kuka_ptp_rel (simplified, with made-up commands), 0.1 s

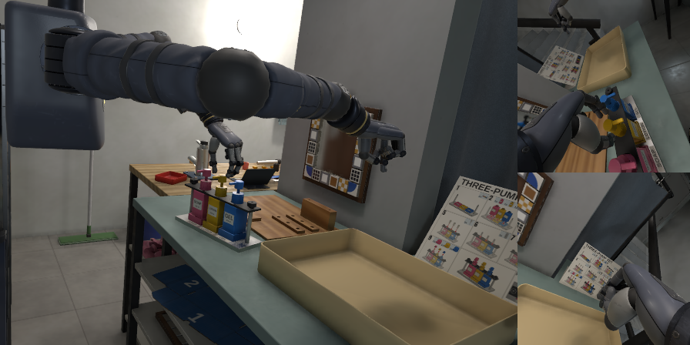R joints 90 62 -93 96 40 -41 59, 689 -331 297, 43 1 -90, 90 -1 43, 0, tips 21 44 80, 18 47 124, 6 44 75, -10 40 66, -22 39 60. L joints 107 38 -123 120 65 -32 39, 461 52 186, 3 1 -100, -55 84 -1, 38, tips 15 -20 124, 23 -73 125, 6 -73 125, -10 -40 64, -22 -39 59. Torso joints 793. Base. Camera 38 -1027 456, 43 87 -22, 90 -42 12

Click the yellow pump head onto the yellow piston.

L: PTP_REL {A1 2.83, A2 0.67, A3 -0.30, A4 1.51, A5 2.67, A6 -0.36, A7 -0.75}
L: GRIP(38.0)
